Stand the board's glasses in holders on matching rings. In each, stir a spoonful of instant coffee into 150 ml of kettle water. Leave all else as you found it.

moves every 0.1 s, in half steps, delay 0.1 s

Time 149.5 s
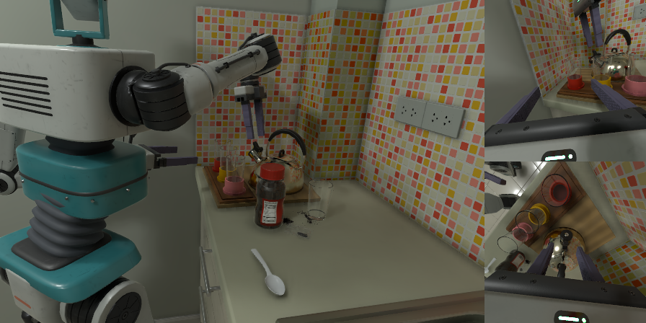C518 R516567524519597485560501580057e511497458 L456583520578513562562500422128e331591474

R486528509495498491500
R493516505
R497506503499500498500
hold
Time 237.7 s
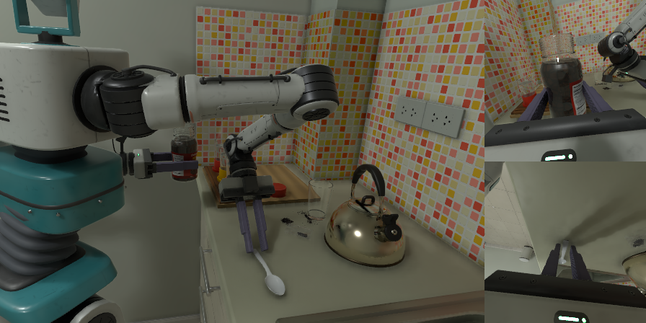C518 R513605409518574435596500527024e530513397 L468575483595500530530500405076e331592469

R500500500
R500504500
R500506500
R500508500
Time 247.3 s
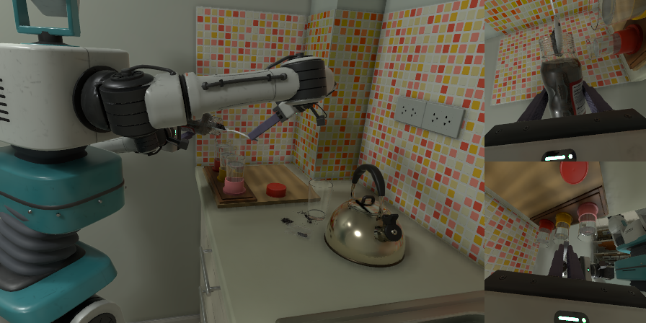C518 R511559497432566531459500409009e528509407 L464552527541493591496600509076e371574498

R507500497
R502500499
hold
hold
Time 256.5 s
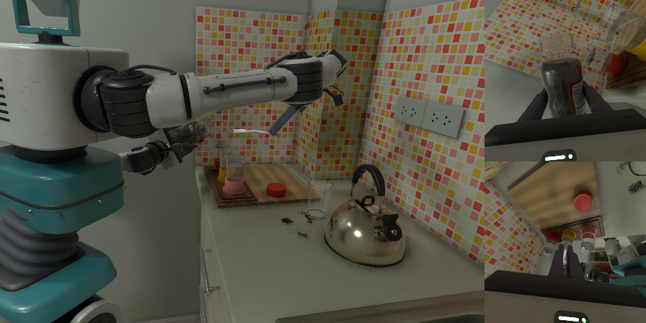C518 R526555495445578530465511407009e527509409 L458565525538494592542590489076e364583490

R494514483494506517500 L510466505516500532500e513480523
R495506491496502508500 L513464506515500535500
L515464505514500533500
L515468501513500529500
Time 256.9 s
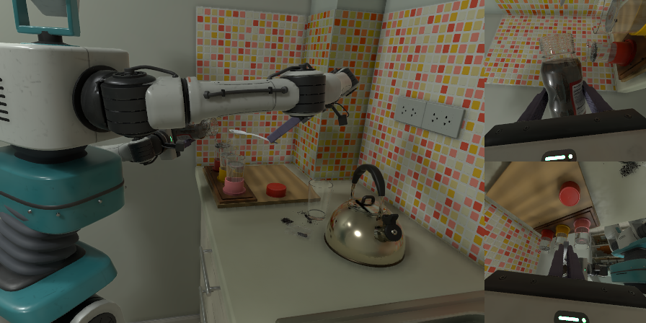C518 R525559491434569530459500409009e528514407 L461558527540493591516599500076e367578495

L515472499512500526500
L511480500509500518500
L507488502506500511500
L503494501
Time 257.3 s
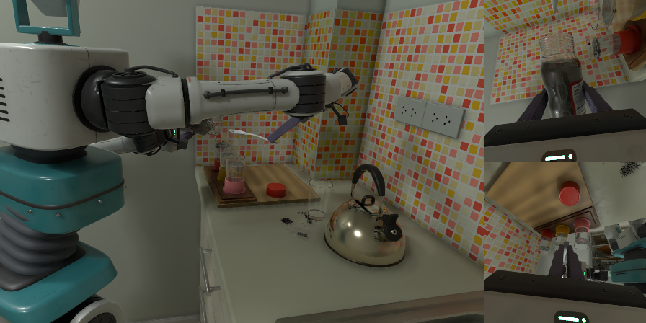C518 R525559491434569530459500409009e528514407 L464552527541493591496600509076e370575498

hold
hold
R493498503
R483496506
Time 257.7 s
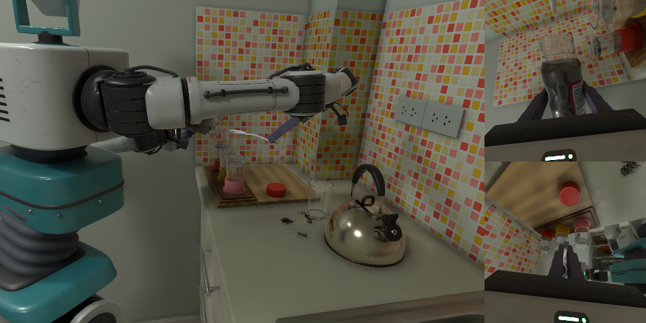C518 R525559491434570530459500409009e528514407 L464551527541493591494599510076e371575498

R468494512499500498500
R454492519499500496500
R441490526499500496500
R435490531499500496500
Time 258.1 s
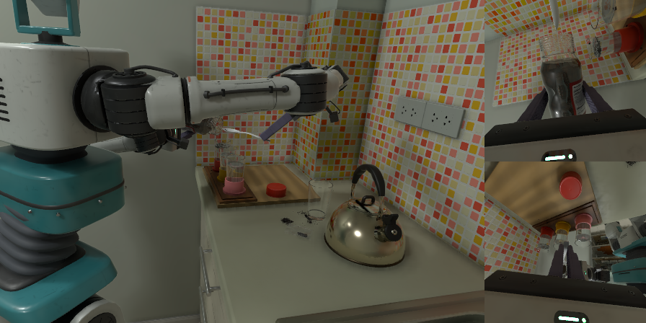C518 R518558494436571529459500409009e529513406 L464551527541493591494599510076e371575498

R433490531499500496500
R434492529499500496500e494480513
R438498527499500496500
R441502526499500496500
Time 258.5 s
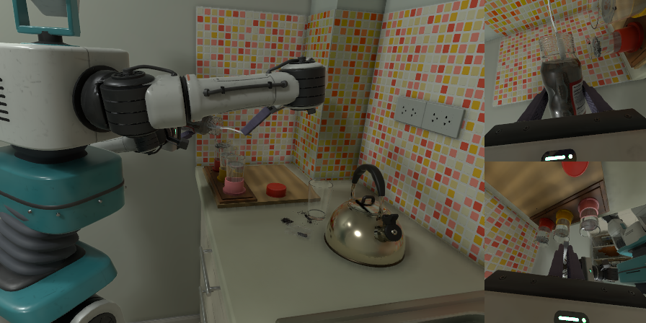C518 R503556500438573528459500409009e528509408 L464551527541493591494599510076e371575498

R449504523
R454506519499500498500
R461504517
R465502515
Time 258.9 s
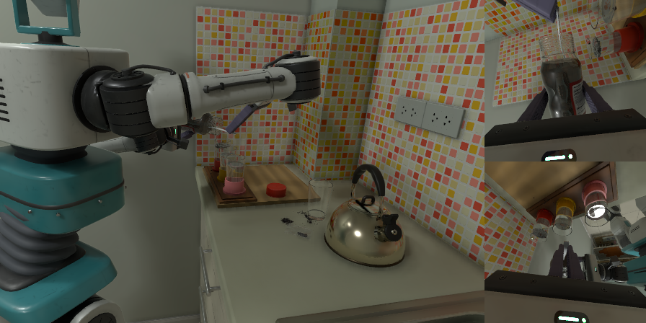C518 R492557505440575527459500409009e526508412 L464551527541493591495599510076e371575498

R469500514501500502500
R474500512500500506500
R482500509500500511500
R488500507497500516500
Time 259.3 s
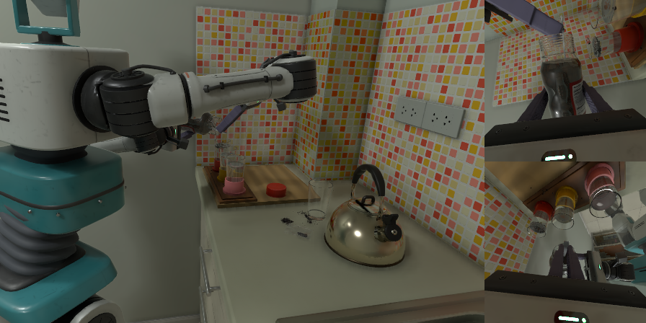C518 R485557509438574527459499409009e525508415 L464551527541493591494599510076e371575498

R494498502498498522500
R500498500498498524500
R504498499501500521500
R509500497504500518500
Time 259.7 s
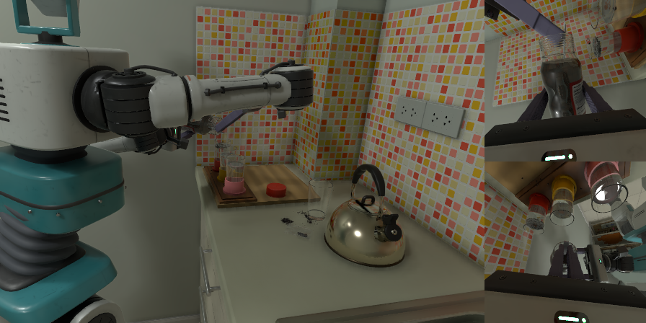C518 R483557509428564525461492408009e525513417 L464551527541493591495599510076e371575498

R518500491509500507500
R527504486514502497500
R534504483521506488500
R538504482523506483500
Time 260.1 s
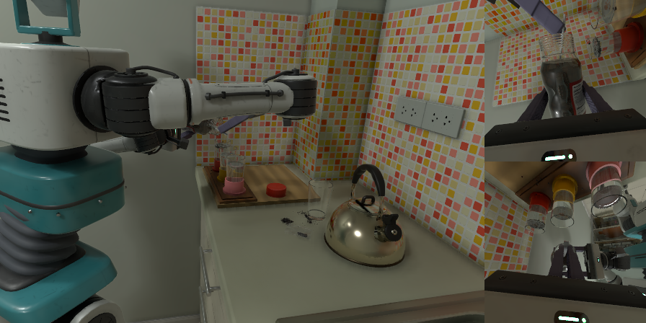C518 R487557508424558530461495408009e527516413 L464551527541493591495599510076e371575498

R539504479516504486500
R540506481505502490500
R544506479494500496500 L500498500
R545504479485498501500
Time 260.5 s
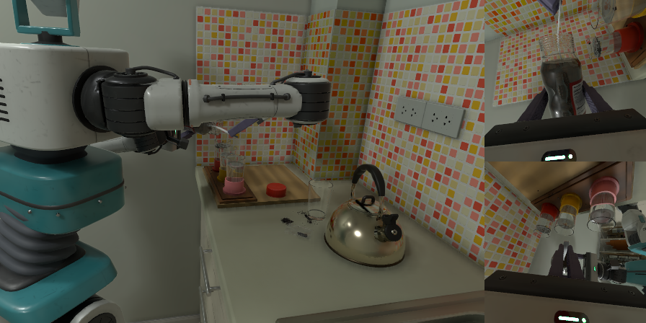C518 R495558504431561539458510410009e530516403 L464551527541493591495599510076e371575498

R547504478484498502500
R549504477487498500500
R547504478494498500500
R542504480
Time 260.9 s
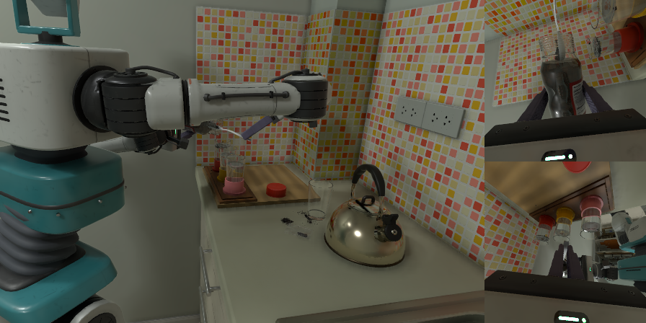C518 R505559499431564533459502409009e529516406 L464551527541493591494599510076e371575498

R529502487
R518500491
hold
hold
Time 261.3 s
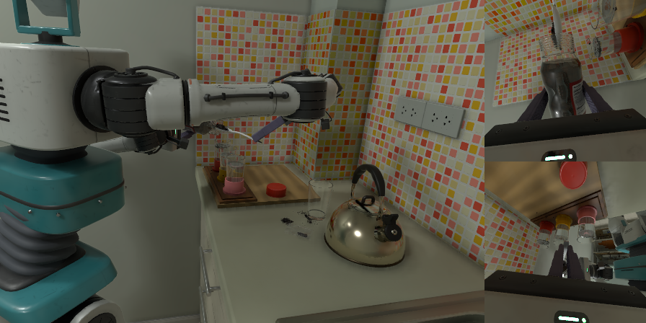C518 R513560496430565531459500409009e529516406 L464551527541493591495599510076e371575498

R500500500
hold
hold
hold
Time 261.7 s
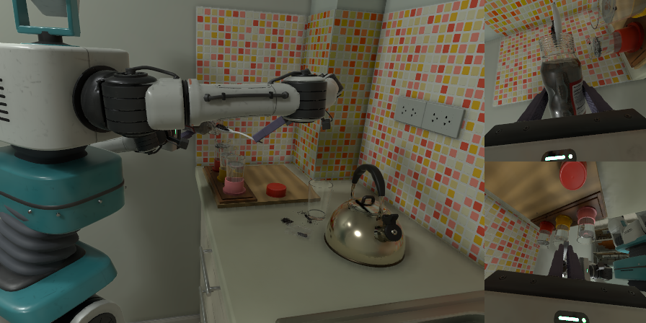C518 R514560496430565531459500409009e529516406 L464551527541493591495599510076e371575498

hold
hold
hold
hold
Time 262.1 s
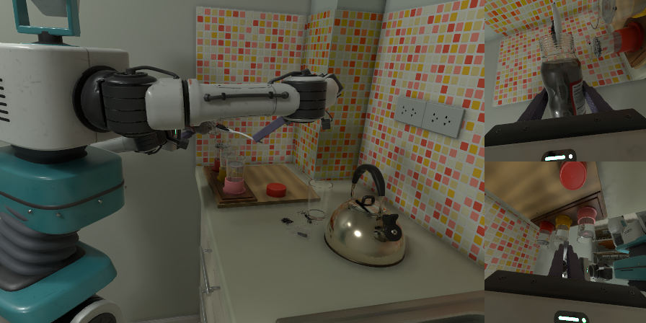C518 R514560496430565531459500409009e529516406 L464551527541493591495599510076e371575498

hold
hold
hold
hold
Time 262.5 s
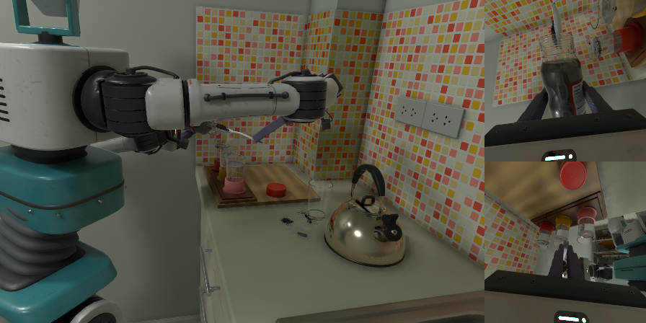C518 R514560496430565531459500409009e529516406 L464551527541493591495599510076e371575498

hold
hold
hold
hold
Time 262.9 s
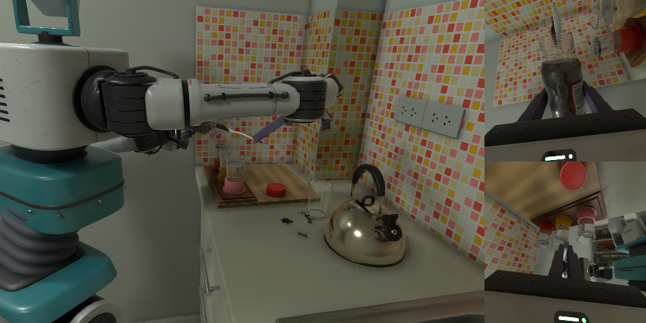C518 R514560496430565531459500409009e529516406 L464551527541493591495599510076e371575498

hold
hold
hold
hold
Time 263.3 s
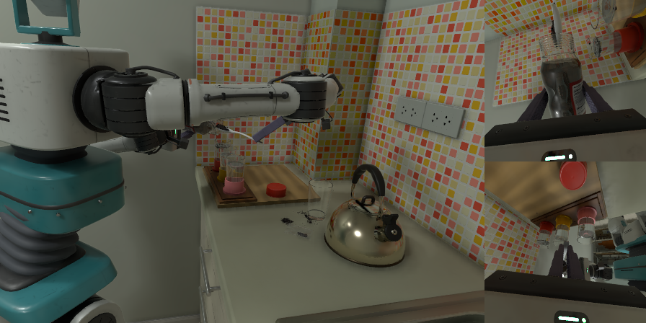C518 R514560496430565531459500409009e529516406 L464551527541493591495599510076e371575498

hold
hold
hold
hold
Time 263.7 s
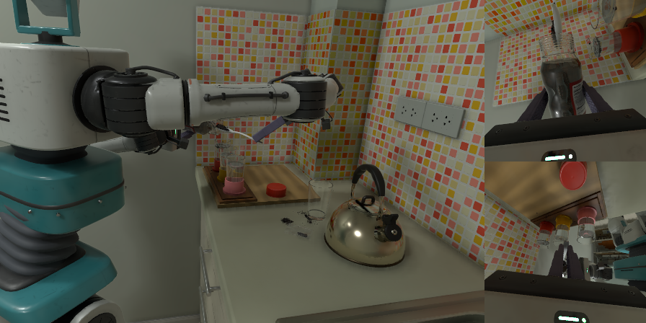C518 R514560496430565531459500409009e529516406 L464551527541493591495599510076e371575498

hold
hold
hold
hold
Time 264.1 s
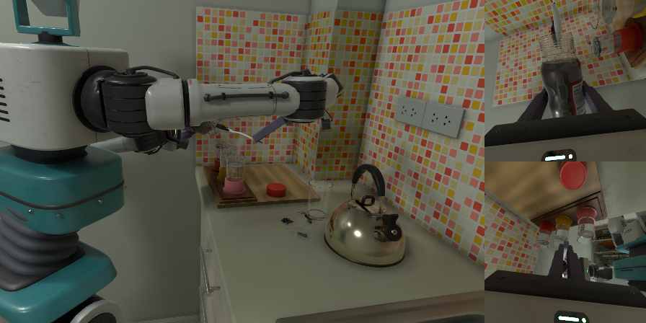C518 R514560496430565531459500409009e529516406 L464551527541493591495599510076e371575498

hold
hold
hold
R507500495
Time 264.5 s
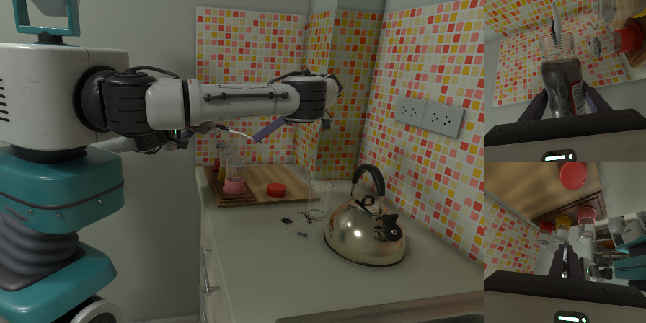C518 R514560496430565531459500409009e529516406 L464551527541493591495599510076e371575498

R514502493
R522508490499504498500
R523514487497506497500
R525522486495510493500
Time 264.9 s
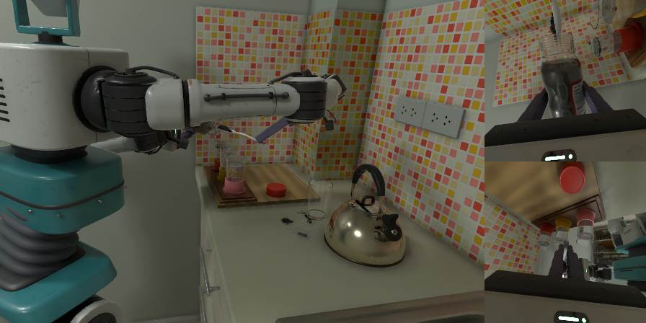C518 R517561494431565532458500409009e529516406 L464551527541493591495599510076e371575498

R523528487497512491500 L498500501499500498500
R516522492494510485500 L496504500498500494500
R509512497490508478500 L493510498496500489500e493504498
R503492503485504471500 L491516499492500484500e490508495
